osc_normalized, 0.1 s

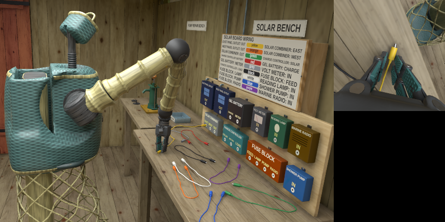R 555 -22 21, -7 -6 -100, -66 75 0, 23. Base. Camera -95 -1675 726, 36 90 -26, 93 -36 5

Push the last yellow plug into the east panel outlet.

[0.000, 0.000, 0.000, 0.000, 0.000, 0.000, 0.77, 0.000, 0.000, 0.000]
